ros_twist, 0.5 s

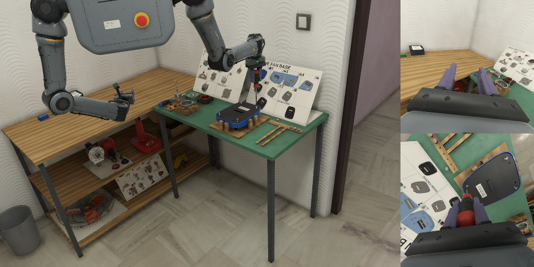R 413 -574 249, 0 0 -100, -23 97 0, 30. L 458 119 272, 99 -8 -6, -8 -100 0, 50. Base. Camera -1214 -107 933, 86 -7 -51, -14 -98 -11

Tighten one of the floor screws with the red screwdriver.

right_twist: {linear: {x: -0.001, y: 0.000, z: -0.025}, angular: {x: 0.00, y: 0.00, z: 0.00}}
right_gripper: {position: 0.000}
left_twist: {linear: {x: 0.000, y: 0.000, z: 0.000}, angular: {x: 0.00, y: 0.00, z: 0.00}}
left_gripper: {position: 0.050}
cmd_vel: {linear: {x: 0.000, y: 0.000}, angular: {z: 0.000}}
